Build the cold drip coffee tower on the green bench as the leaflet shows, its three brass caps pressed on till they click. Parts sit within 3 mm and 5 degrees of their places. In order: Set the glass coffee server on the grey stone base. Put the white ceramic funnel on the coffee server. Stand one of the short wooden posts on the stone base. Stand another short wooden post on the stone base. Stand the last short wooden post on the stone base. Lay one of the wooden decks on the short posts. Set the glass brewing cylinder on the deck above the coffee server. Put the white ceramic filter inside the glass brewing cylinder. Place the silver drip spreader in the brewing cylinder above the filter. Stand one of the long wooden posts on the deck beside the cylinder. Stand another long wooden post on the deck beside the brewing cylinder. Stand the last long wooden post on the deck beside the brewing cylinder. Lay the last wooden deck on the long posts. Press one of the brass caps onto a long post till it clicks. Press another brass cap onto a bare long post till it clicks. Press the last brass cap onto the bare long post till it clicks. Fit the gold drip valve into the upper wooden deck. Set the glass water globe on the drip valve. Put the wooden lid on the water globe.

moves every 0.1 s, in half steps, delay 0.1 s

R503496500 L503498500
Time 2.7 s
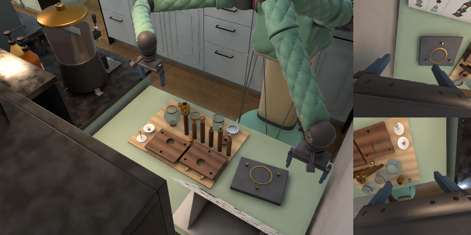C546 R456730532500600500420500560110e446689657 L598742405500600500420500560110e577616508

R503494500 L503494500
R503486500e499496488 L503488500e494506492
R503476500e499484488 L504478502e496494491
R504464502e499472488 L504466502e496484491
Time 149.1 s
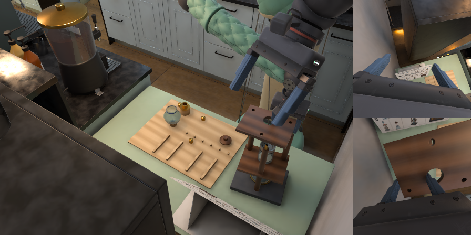C546 R580705427500600501413500550067e510625529 L528600351451581467451506587110e591554494

R513510498498484501500
R508506501
hold
R498496504500500500500
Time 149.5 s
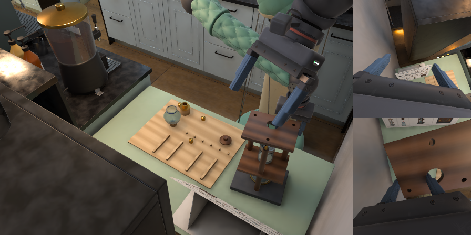C546 R583707426500600500409500542067e511626528 L528601351451581467451506587110e591554494

R498494504
hold
hold
hold
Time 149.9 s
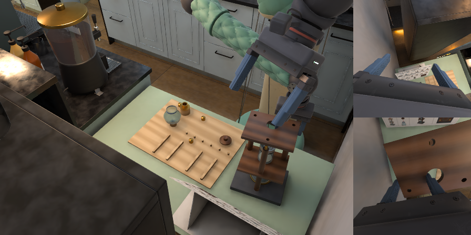C546 R583707426500600500409500542067e511626528 L528600351451581467451506587110e591554494

hold
R499496506
hold
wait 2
R501508504
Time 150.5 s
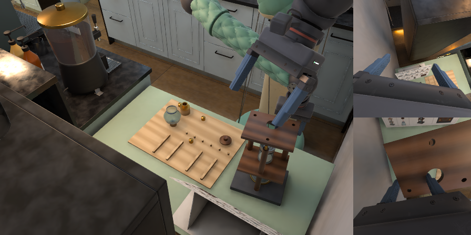C546 R583707427500600500409500542067e511626529 L528600351451581467451506587110e591554494

R501522504
R501524504
R500516503
R500516503
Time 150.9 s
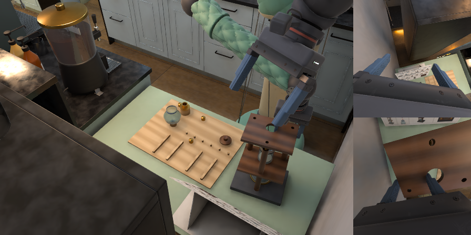C546 R583712427500600500409500542067e512629528 L528601351451581467451506587110e591554494

R501520504
R501520504
R500516503
hold
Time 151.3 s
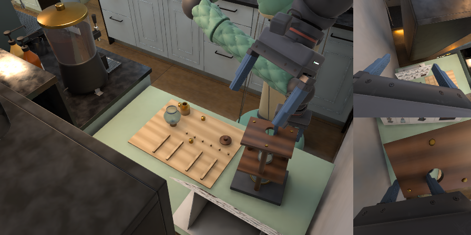C546 R583717427500600500409500542067e512632528 L528600351451581467451506587110e591554494

hold
hold
hold
R500498503500500500514
hold
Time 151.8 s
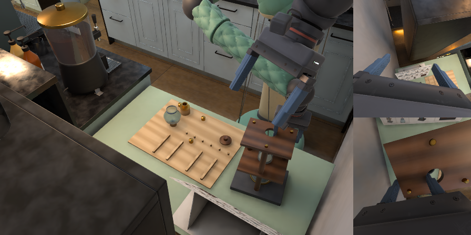C546 R583718427500600500409500542067e512632528 L528600351451581467451506587110e591554494

hold
hold
R499490506
R499468506e507492495
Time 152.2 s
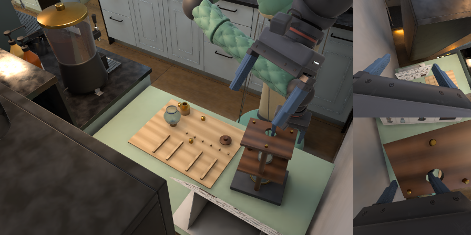C546 R583718426500600500409500542081e512632528 L528600351451581467451506587110e591554494

R491446509500500500496e497478502
R472436523500502500500 Le506540461
R448442540500504500493
R425458554500504500500
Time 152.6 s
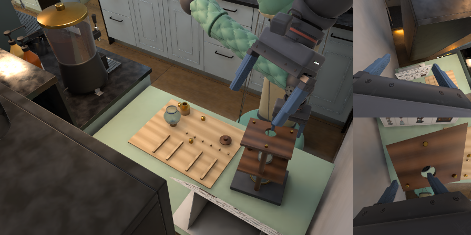C546 R579708429500600500410500543073e505625532 L528601351451581467451505587110e590555494

R411472561500504500495
R409488565500506500500e428496557
R411494564500506500496e435500557
R411502561500504500500e437506560
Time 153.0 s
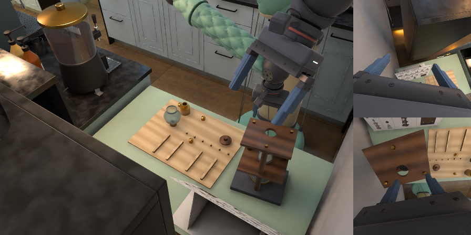C546 R560703442500600500411500546064e488621546 L527600351451581467451506587110e591554494

R415514561502504499496e443516558
R417528559502504499500
R420544560500504500496
R424556559500506500500
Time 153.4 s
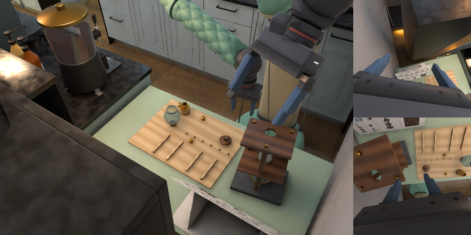C546 R542708454500600500413500549056e475623560 L528600351451581467451506587110e591555494

R429558556500506500496
R429564556501504502500
R431564552501504502496
R433566551500504500500e476538542
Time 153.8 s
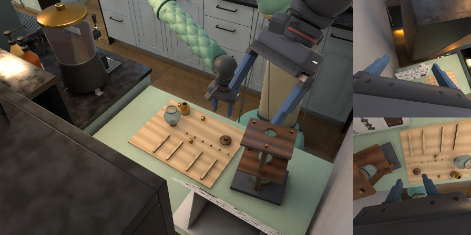C546 R526721465500600500414500552048e466629573 L527600351451581467451506587110e591555494

R436570551500506500495
R439574549
R444576545500504500496
R445584544500504500500
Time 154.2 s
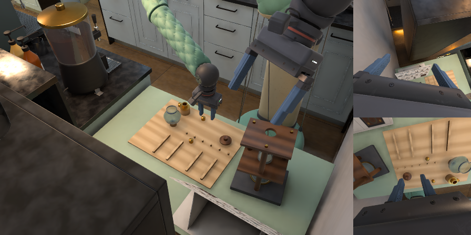C546 R512737475500600500416500555039e460637583 L527600351451581467451506587110e591555494

R451584538500506500500
R456590534
R462594530501504502500e508554504
R471598525500504503500e514558495
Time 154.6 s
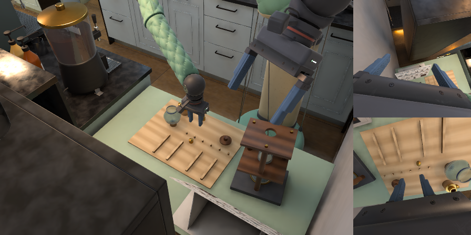C546 R502756483501600500418500557039e459646589 L527600351451581467451506587110e591555493

R480596517498506501500e517560490
R491578511
R496554505500502500500
R501528502
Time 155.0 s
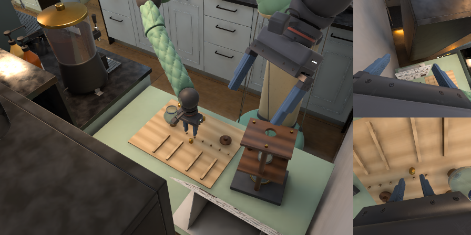C546 R497775486500600500420500560039e461655589 L527600351451581467451506587110e591555493

hold
hold
hold
hold
hold
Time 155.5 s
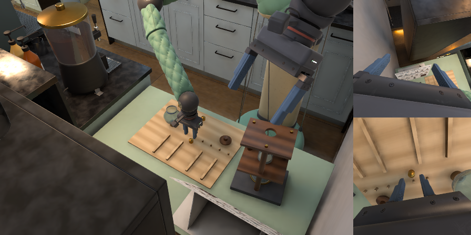C546 R497778486500600500420500560039e461656589 L527600351451581467451506587110e591555494

R506496498
hold
R504496499
hold
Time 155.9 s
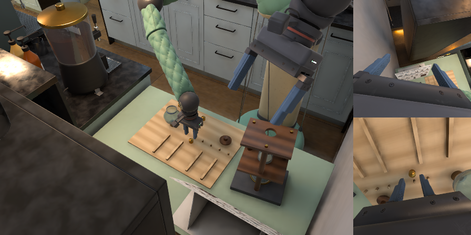C546 R498778486500600500420500560039e462656589 L527600351451581467451506587110e591555493

hold
R501512502
R500528500
R503538500
R503536500
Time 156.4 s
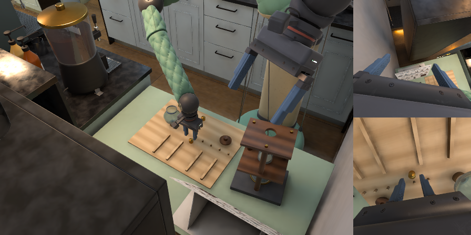C546 R498782486501600500420500560039e463659588 L527600351451581467451506587110e591555493

R501530502
R501520502
R503508500
R503500500
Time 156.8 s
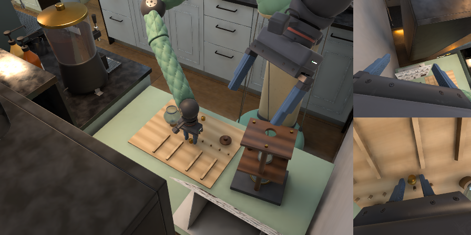C546 R497788486501600500420500560039e464662587 L527600351451581467451506587110e591555494

hold
R503496500498500501461
R503496500
hold
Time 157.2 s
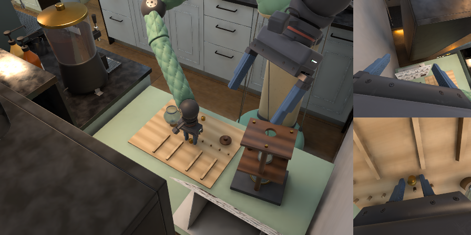C546 R497788486500600499420500560039e464662587 L527600351451581467451506587110e591555494

hold
hold
hold
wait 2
R503472500
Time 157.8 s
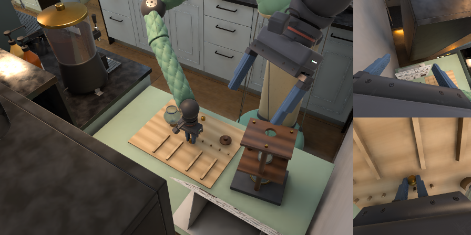C546 R497788486500600499420500560021e464662587 L527600351451581467451506587110e591555494

R503444500
R504416499
R509400499
R513388493e491452491
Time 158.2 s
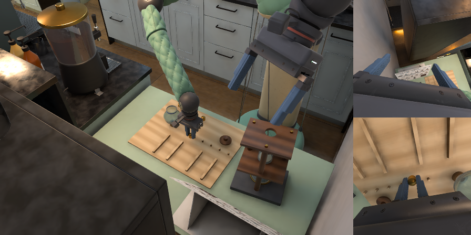C546 R498773486500600499420501560021e460654590 L527600351451581467451506587110e591555494

R519388492e493448490
R525392487
R530394483
R538396480
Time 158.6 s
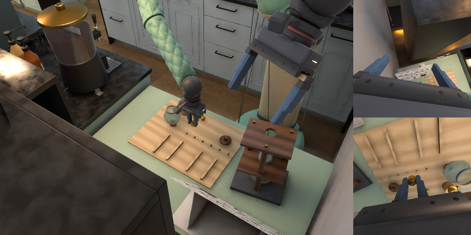C546 R502750483500600499420500560021e458642590 L527600351451581467451506587110e591555493

R543396474
R553404472
R558412468e521468450
R565416463e527466441
